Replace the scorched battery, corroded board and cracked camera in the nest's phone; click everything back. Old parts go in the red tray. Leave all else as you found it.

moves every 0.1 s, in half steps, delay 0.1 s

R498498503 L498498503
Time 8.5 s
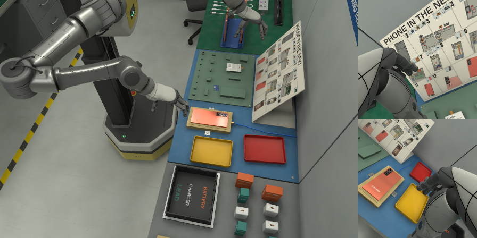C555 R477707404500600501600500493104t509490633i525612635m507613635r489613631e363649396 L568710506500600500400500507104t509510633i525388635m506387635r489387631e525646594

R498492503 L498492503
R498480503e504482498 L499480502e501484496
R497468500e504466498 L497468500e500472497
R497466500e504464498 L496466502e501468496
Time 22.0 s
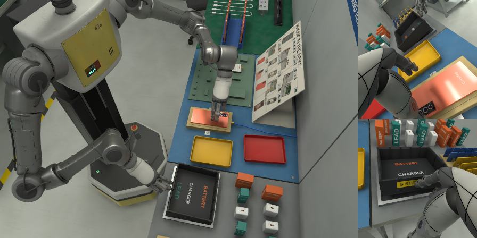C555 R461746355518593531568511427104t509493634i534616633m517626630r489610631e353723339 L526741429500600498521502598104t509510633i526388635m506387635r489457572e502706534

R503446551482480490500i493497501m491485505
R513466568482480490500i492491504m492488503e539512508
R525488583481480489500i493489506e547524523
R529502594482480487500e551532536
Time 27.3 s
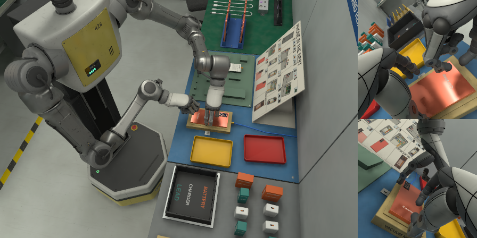C555 R499750430541591492589458481003t517536621i519565622m507547578r489543569e401737373 L519751427500600498521502598085t510500634i526398636m506398635r489457572e497712533

Rm500500502r500500502
R497496500m500500501
hold
hold
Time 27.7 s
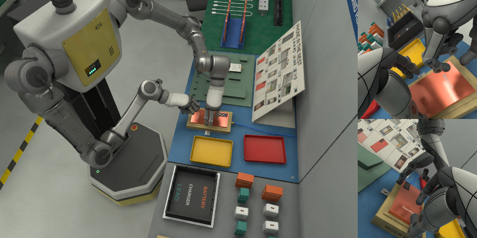C555 R499750430541591492589458481009t517533622i518569623m507547580r489543571e401737373 L519751427500600498521502598085t510500634i526398636m506398635r489457572e497712533

hold
L501508498
L501518498
L501516498
L500512500
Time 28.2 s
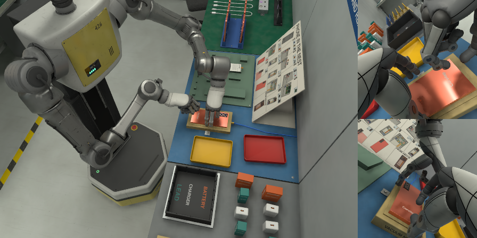C555 R499750430541591492589458481009t517533622i518569623m507547580r489543571e401737373 L519753426500600498521502598085t510500634i526398636m506398635r489457572e497712532

L498510499
L497508498
hold
L497500500
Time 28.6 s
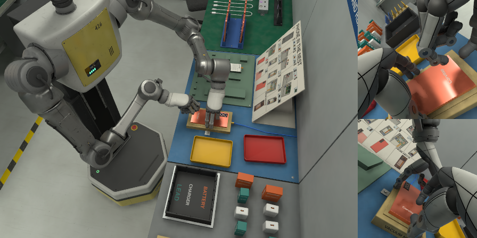C555 R499750430541591492589458481009t517533622i518569623m507547580r489543571e401737373 L520756426500600498521502598085t510500634i526398636m506398635r489457572e496713532

Lm500502500
Li500504500m500505500
Li500507500m500509500
Li500510500m500505500
Li500504500m500505500
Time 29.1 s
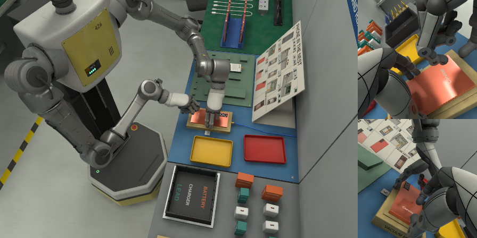C555 R499750430541591492589458481009t517533622i518569623m507547580r489543571e401737373 L520756426500600498521502598081t510500634i526403636m506402635r489457572e496713532

Lt500493501i500501500m500503500r500500499
Lt501478500i499508500m500510499r500500497
Lt502464498i499515500m500517498
Lt502462496i499518500m500520497r500500497
Lt502463495i499520499m500522496r500500497
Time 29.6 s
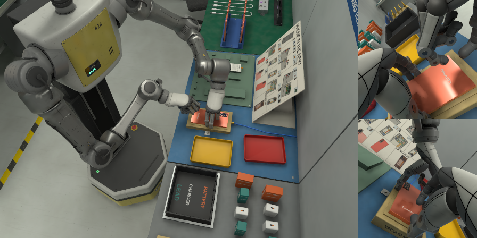C555 R499750430541591492589458481009t517533622i518569623m507547580r489543571e401737373 L520756426500600498521502598074t511494634i526404636m506403635r489457569e496713532

Lt502463495m500523496r500500497
Lt502464495r500500497
Lt502464495r500499497
R498500499 Lt502463495r500499497
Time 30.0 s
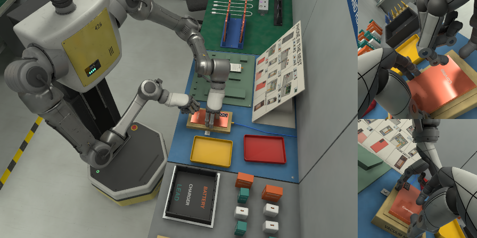C555 R499750430541591492589458481009t517533622i518569623m507547580r489543571e401737373 L520756426500600498520502598073t511494634i526405636m507403636r489457566e496713532

R498508499 Lt502464495r500499497
R498516499 Lt502464495r500499497
R501522498 Lt502464495
R501522498 Lt502463495r500499498
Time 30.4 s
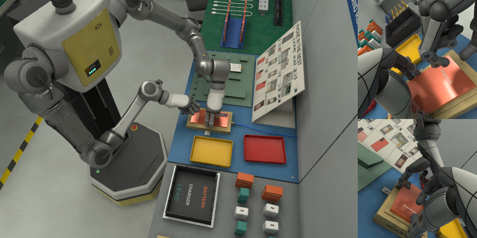C555 R499752430541591492589458481009t517533622i518569623m507547580r489543571e400737373 L520756426500600498520502598073t511493635i526405636m507403636r489455562e496713532

R503518500 Lt502464495r500498499
R504514498 Lt502464495
R507508497 Lt502464495
R510502497 Lt502464495
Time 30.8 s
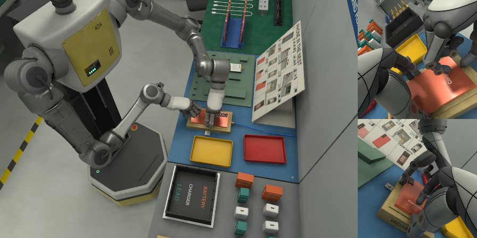C555 R500756430541591492589458481009t517533622i518569623m507547580r489543571e400737374 L520756426500600498520502598073t511493635i526405636m507403636r489453560e496713532

R512502496 Lt502464495
R515502496 Lt502464495
R513502495 Lt502464495
R511502495t501505500 Lt502464495
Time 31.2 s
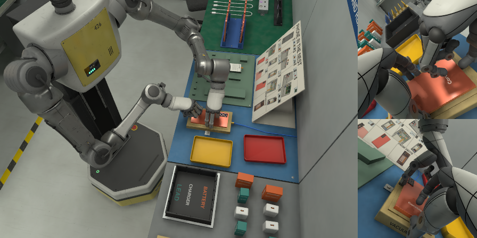C555 R502756430541591492589458481014t516528622i518569623m507547580r489543571e401737374 L520756426500600498520502598073t511493635i526405636m507403636r489453560e496713532

R508500496498500499500t501508500e510494492 Lt502464495
R506496495t502510500 Lt502464495
R506492495t502512500 Lt502464495
R505490496t503514499 Lt502464495
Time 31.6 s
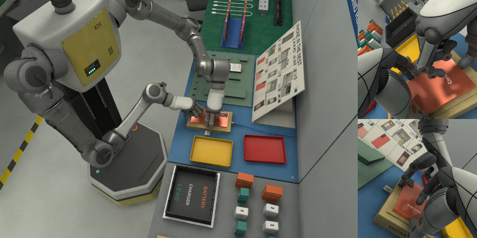C555 R503755430541591492589458481017t515525623i518569623m507547580r489543571e402736373 L520756426500600498520502598073t511493635i526405636m507403636r489453560e496713532

R503490495t503516498 Lt502464495
R503490495t503518496 Lt502464495
R503490495t504519495 Lt502464495
Rt504521494 Lt502464495
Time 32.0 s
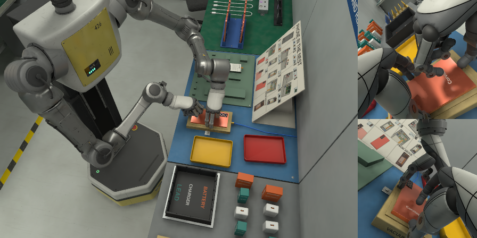C555 R503754430541591492589458481018t515524625i518569623m507547580r489543571e403736374 L520756426500600498520502598073t511493635i526405636m507403636r489453560e496713532

R505490496t505522493 Lt502464495
R505490496t505524492 Lt502464495
R505490496t505525491 Lt502464495
R505490496t505526490 Lt502464495
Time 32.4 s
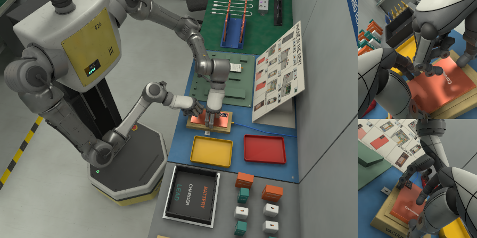C555 R503754430541591492589459481017t515525625i518569623m507547580r489543571e403736374 L520756426500600498520502598073t511493635i526405636m507403636r489453560e496713532

Rt506527489 Lt502464495
R507488497t506528488 Lt502464495
R507488497t506529487 Lt502464495
Rt506529487 Lt502464495
Rt504521491 Lt502463494m499519496
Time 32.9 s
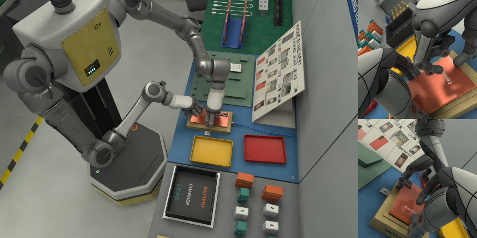C555 R503752429541591491589458481000t519544617i518569623m507547580r489543571e403736373 L520755426500600498520502598072t511494634i526405636m507405635r489453560e496713532

R500496500t498490506 Lt502463495m499519497
Rt496481510 Lt502463495
R496494499t496482508 Lt502463495
Lt502463495
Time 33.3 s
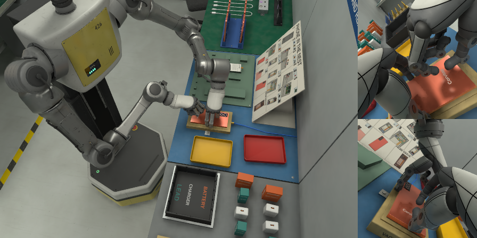C555 R504752429541591491589458481002t518539620i518569623m507547580r489543571e404736373 L520756426500600498521502598072t511494634i526405636m507405635r489453560e496713532

Rt499496501 Lt502463495
Lt502463495
Lt502463495
R492498501 Lt502463495
R486496502 Lt502463495
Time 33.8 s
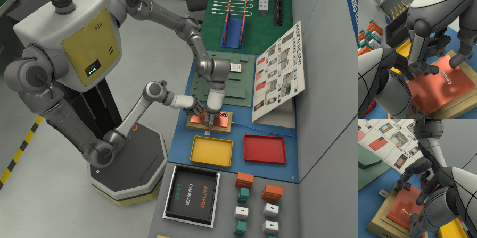C555 R504752429541591491589458482009t517533622i518569623m507547580r489543571e404736373 L520756426500600498521502598072t511494634i526405636m507405635r489453560e496713532

R479496502 L497500500t502463495
R474494502 L497498500t502463495
R470492498 L497496500t502463495
R466488493e483502486 L497494500t502463495
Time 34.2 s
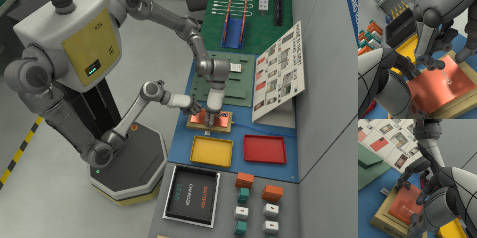C555 R500751430541591492589458482009t517533622i518569623m507547580r489543571e401737373 L520755426500600498520502598072t511494634i526405636m507405635r489453560e496713532

R466486486e484500481 L497490500t502463495
R468488483e482500480 L498484499t502463495
R473490479 L498482499t502463495
R479492478 L497482500t502463495
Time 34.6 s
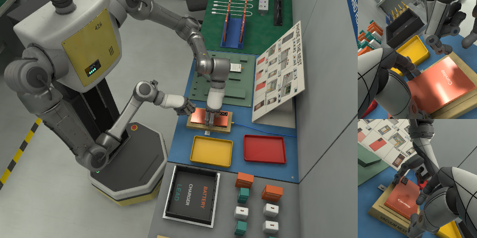C555 R493749427542591492589458481009t517533622i518569623m507547580r489543571e396737370 L520754426500600498520502598072t511494634i526405636m507405635r489453560e496713532

R488496486 Lt502463495
R493498495 Lt502463495
L498498499t502463495
Lt502463495
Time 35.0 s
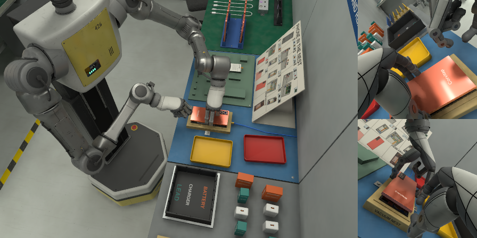C555 R491748424541591492589458482009t517533622i518569623m507547580r489543571e394737367 L520752426500600498521502598072t511494634i526405636m507405635r489453560e497712532

Lt502463495
Lt502463495
Lt502463495
L497496498t502463495
Lt502463495
L498498499t502463495
Lt502463495
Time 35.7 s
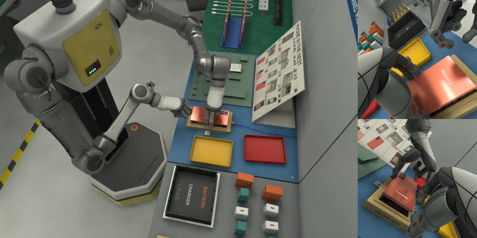C555 R491748424541591491589458482009t517533622i518569623m507547580r489543571e394737367 L520752426500600498521502598072t511494634i526405636m507405635r489453560e497712532

Lt502463495
R496498495500502503500 L504498505t502463495
R495496487503504507500 L515498518t502463495
R493496475505508511500 L531496536t502463495
R490496466506512516500 L549496556t502463495
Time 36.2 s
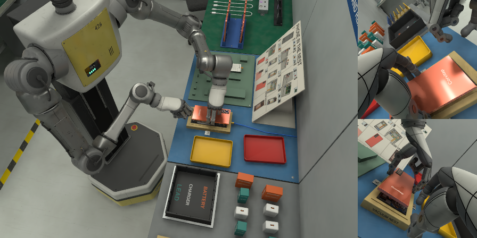C555 R490748422538592492590461479009t517533622i518569623m507547580r489543571e394737367 L522752429500600498521502598072t511494634i526405636m507405635r489453560e497711533

R488494462505514521500 L562496568502498501500t502463495e505468538
R488494462505514521500e510496497 L567496574503498500500t502463495e505468535
R487494459505512521500 L567496574t502463495
R488494458505514521500 L569496576t502463495
